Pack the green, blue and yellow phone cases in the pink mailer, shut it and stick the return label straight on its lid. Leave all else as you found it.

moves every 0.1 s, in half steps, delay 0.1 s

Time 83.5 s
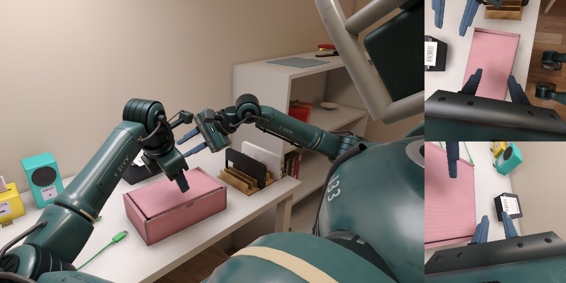C524 R473589427419558513454425548029e589588417 L475590393518589542558525422052e444574307

R415526534507510498500 L439480489503502490481
R421532531507508498500 L441480490502504488500
R429534527506506499500 L441478490502504488480
R456524516 L440478488503504490500
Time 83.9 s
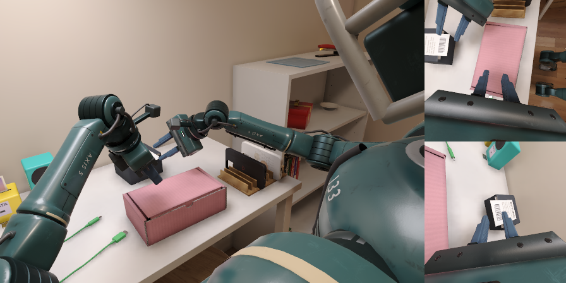C524 R456595434422559521455424547029e572585414 L462586391526586543558521421024e441573301

R485508509 L440478488502504491481
L441478490502504491500
L445480491502502491500
L465488492501500493500
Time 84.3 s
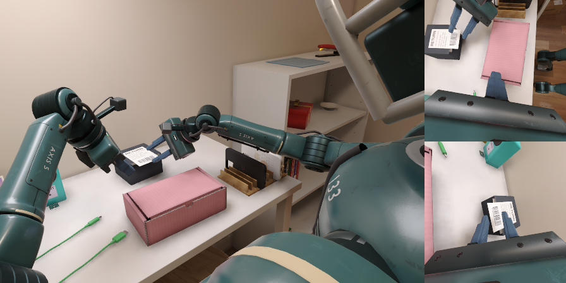C524 R452597436422558522456423547029e567585412 L449581388534583544557518420000e440571299

L488496498500500497500
R500500500
hold
R500502500
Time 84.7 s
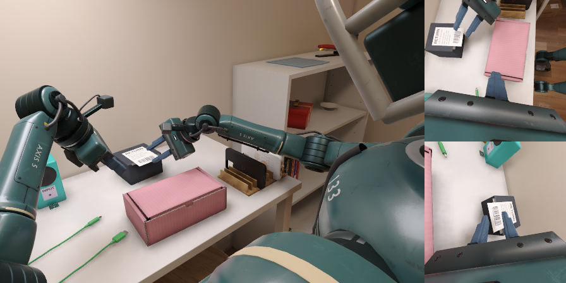C524 R452597436422558522456423547029e567585412 L446580388536583543557517420000e439569299

R499518502
R497532503
R492526506
R488510511
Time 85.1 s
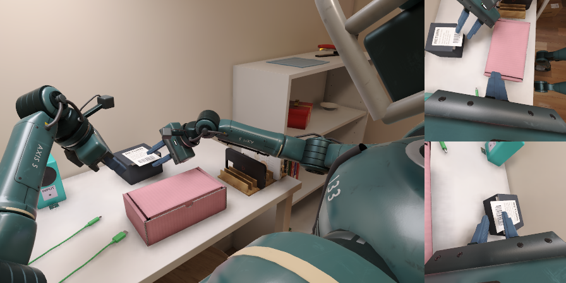C524 R452601437422558522456423547029e567586411 L446580388536583543557517420000e439569299

R486502514
R487500516500500500486
R490494512
R492488506500500500471
